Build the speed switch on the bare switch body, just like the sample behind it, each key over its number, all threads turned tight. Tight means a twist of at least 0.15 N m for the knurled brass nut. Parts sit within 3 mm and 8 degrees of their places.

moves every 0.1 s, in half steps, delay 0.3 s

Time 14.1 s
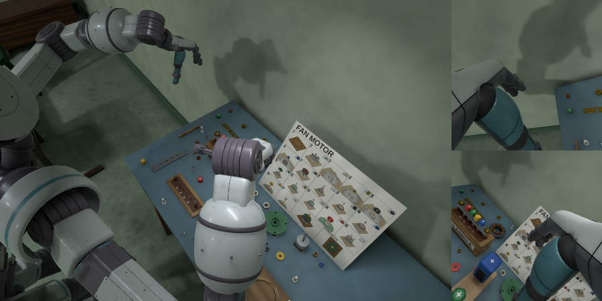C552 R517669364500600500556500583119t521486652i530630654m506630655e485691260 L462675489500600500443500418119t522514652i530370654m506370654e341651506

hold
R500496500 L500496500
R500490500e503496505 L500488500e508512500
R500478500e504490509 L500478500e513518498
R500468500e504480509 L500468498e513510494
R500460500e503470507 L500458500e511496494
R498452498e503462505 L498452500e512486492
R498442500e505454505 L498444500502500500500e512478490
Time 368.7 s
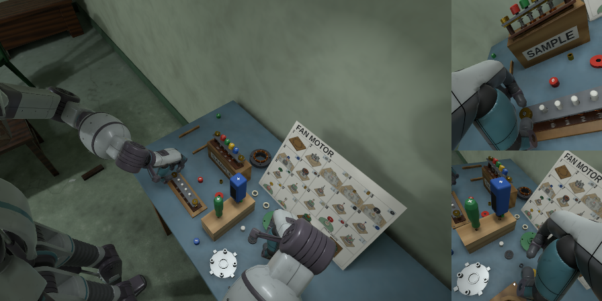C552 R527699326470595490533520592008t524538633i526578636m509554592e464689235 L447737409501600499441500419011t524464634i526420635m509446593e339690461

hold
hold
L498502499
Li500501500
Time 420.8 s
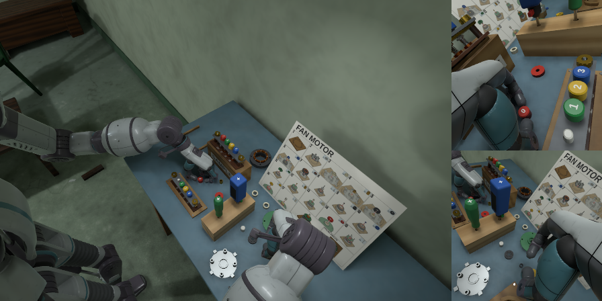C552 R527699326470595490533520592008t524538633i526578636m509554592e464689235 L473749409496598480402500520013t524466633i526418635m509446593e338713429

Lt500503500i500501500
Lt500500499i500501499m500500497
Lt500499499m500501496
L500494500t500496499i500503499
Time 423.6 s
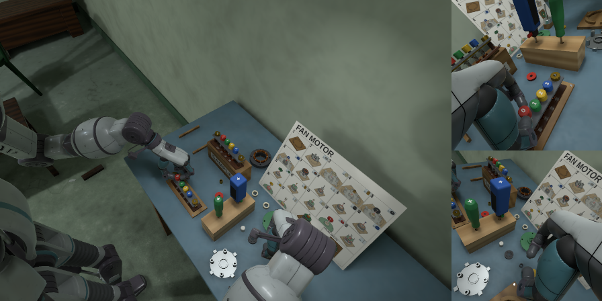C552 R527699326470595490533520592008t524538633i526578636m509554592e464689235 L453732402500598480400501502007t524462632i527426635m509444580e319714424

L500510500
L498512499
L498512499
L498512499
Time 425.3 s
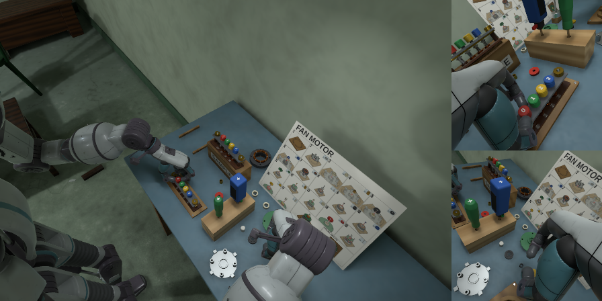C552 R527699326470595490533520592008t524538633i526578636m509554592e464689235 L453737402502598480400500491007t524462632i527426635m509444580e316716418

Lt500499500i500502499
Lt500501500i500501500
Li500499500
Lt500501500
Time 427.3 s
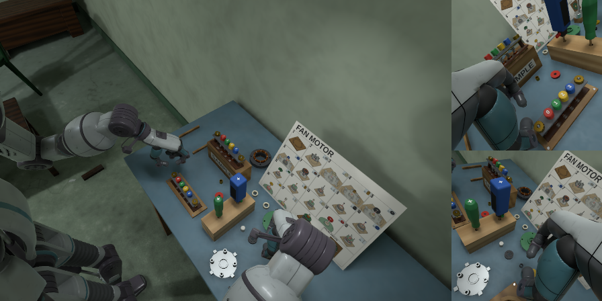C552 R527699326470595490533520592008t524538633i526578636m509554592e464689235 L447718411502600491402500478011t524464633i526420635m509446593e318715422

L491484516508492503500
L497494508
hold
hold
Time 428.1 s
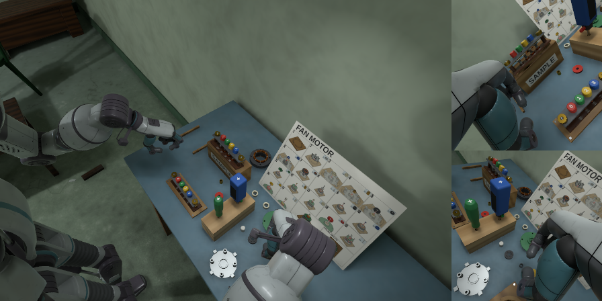C552 R527699326470595490533520592008t524538633i526578636m509554592e464689235 L443710419500600500406500467011t524464633i526420635m509446593e320713426

hold
hold
hold
hold
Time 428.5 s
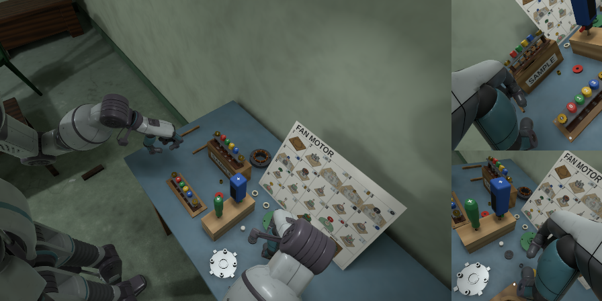C552 R527699326470595490533520592008t524538633i526578636m509554592e464689235 L443710419500600500405500467011t524464633i526420635m509446593e320713426

hold
hold
hold
hold
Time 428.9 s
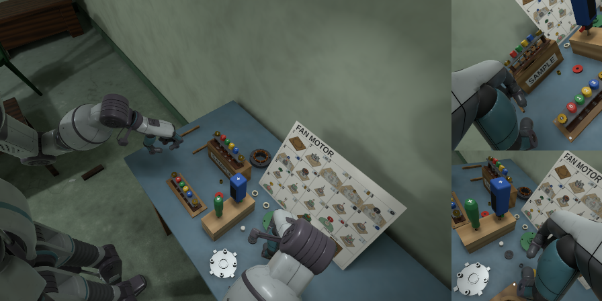C552 R527699326470595490533520592008t524538633i526578636m509554592e464689235 L443710419500600500405500467011t524464633i526420635m509446593e320713426

done
